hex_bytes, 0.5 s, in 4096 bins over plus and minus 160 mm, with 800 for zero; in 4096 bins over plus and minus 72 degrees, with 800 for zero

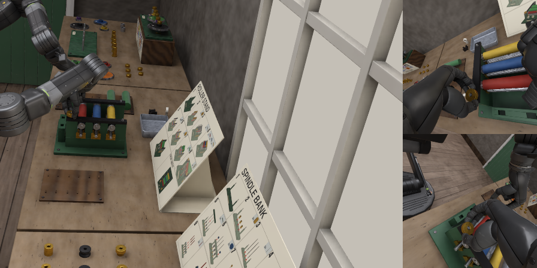R -314 779 1583, 1 100 0, -61 1 80, 21, tips 15 29 124, 24 66 125, 6 65 125, -10 40 62, -21 40 56. L -341 779 1737, -1 100 -1, -80 -1 -60, 21, tips 15 -28 124, 23 -64 125, 5 -65 124, -10 -40 60, -21 -40 54. Base. Camera 918, 7 45 89, 99 -15 0

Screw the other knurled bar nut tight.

7F88077F980580AE1EECD7ED76D84480A83D81480784681B80280B7D77F780C7CC7F980B8037F87FAE0DED37EE87D83780B7C88178077C881C8017F47EC7F87F37DC800800800
